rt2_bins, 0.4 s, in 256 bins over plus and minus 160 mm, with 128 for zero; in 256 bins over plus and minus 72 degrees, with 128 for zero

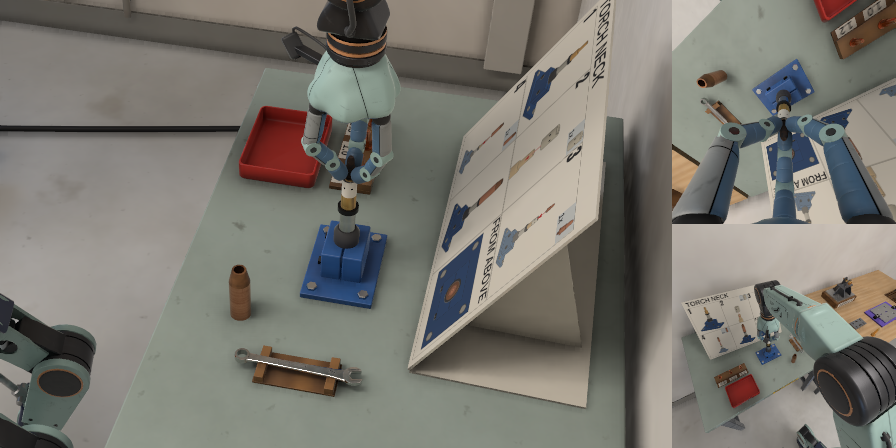R 541 -122 157, 1 0 -100, 95 31 1, 5, tips 0 -11 146, 9 6 146, -8 6 147. Camera 526 -1018 907, 0 73 -68, 100 3 4

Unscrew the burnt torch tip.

0 128 128 129 128 128 213 255 128 128 128 128 128 128 128 128 128
